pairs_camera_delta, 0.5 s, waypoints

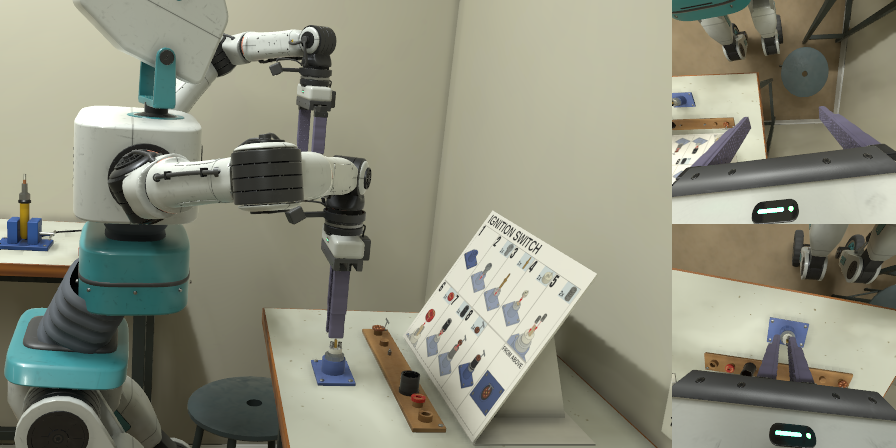R -2 174 1301, -8 97 22, -17 -23 96, 16. L -59 -133 1686, -8 97 22, -25 -23 94, 128. Base. Camera 540, 8 -97 -22

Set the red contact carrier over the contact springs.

R: position x=+132 y=+51 z=-92 rotation rx=+1.0 ry=-13.1 rz=-2.4 grip=+20 | L: position x=+0 y=+0 z=+0 | base forward=+0 left=+0 turn_left=+0.0
